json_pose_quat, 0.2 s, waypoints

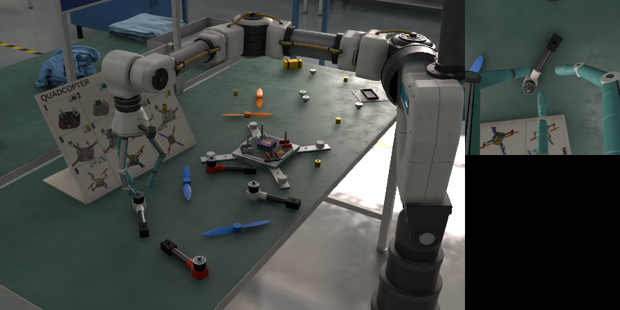R 663 -32 107, -1 0 -100, 94 35 -1, 44, tips 0 -28 200, 25 15 200, -24 14 200. Base. Camera 287 1058 817, 12 -87 -49, -99 -13 0
{"arm": {"position": [0.663, -0.032, 0.107], "rotation": [0.003, -0.568, -0.823, 0.002], "gripper": 0.044, "thumb": [0.000, -0.028, 0.200], "index": [0.025, 0.015, 0.200], "middle": [-0.024, 0.014, 0.200]}, "base": [0.000, 0.000, 0.000]}

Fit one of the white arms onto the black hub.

{"arm": {"position": [0.665, -0.031, 0.070], "rotation": [0.001, -0.565, -0.825, -0.001], "gripper": 0.030, "thumb": [0.000, -0.021, 0.199], "index": [0.017, 0.010, 0.198], "middle": [-0.015, 0.009, 0.198]}}
